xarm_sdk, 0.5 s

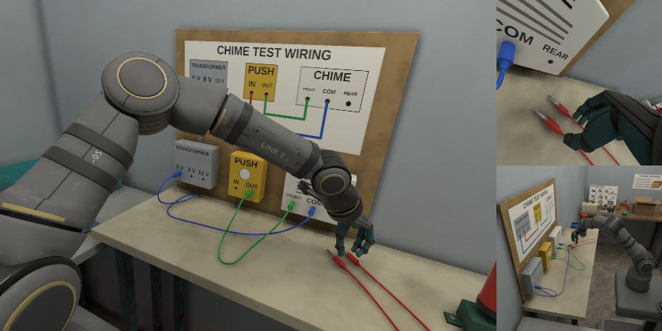R 490 -316 915, 0 1 -100, 67 -75 0, 25, tips 13 20 104, 18 58 105, 3 58 105. Base. Camera -18 -270 1243, 88 35 -33, 40 -91 9
arm.set_servo_cartesian([489.7, -315.6, 915.0, -179.9, -0.3, 41.8])
arm.set_gripper_position(268)
arm.move_thumb(12.6, 20.4, 104.4)
arm.move_index(17.9, 58.5, 105.0)
arm.move_middle(3.1, 58.4, 104.9)
base.move(0.0, 0.0, 0.0)

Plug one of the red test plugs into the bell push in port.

arm.set_servo_cartesian([495.0, -311.4, 889.8, -180.0, 3.7, 42.4])
arm.move_thumb(12.7, 20.5, 104.4)
arm.move_index(17.4, 59.0, 105.0)
arm.move_middle(3.2, 58.7, 105.0)
